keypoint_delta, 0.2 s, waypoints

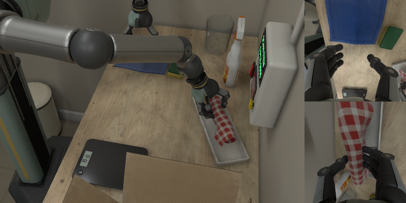R 228 878 820, 48 87 7, -87 49 -10, 32, tips 0 -25 145, 23 24 147, 0 25 147, -23 25 147. L -43 819 1122, 0 100 0, 97 0 -24, 61, tips 0 40 145, 23 -39 147, 0 -39 146, -23 -39 146. Base. Camera 966, 0 72 69, 100 0 0

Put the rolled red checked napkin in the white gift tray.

R524502489494500503522488503t500527489i500486496m500484495r500485496 L500500501503500498495500500t500500500i500500500m500500500r500500500 B500500500
